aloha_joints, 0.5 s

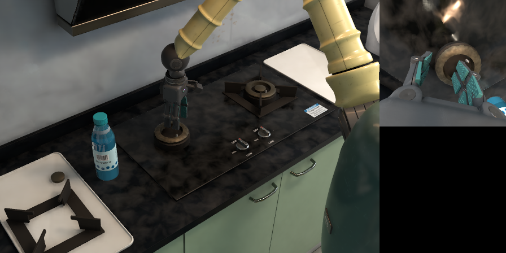R joints 159 34 -17 117 -41 -37 26, 569 -528 61, 1 0 -100, 37 93 0, 58. Torso joints 552. Base. Camera 530 749 1040, 0 -78 -62, -100 0 0
[2.775, 0.597, -0.303, 2.049, -0.719, -0.639, 0.451, 0.52, 0.552, 0.000, 0.000, 0.000]

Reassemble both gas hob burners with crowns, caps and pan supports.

[2.757, 0.508, -0.146, 1.998, -0.547, -0.813, 0.567, 0.51, 0.551, 0.000, 0.000, 0.000]
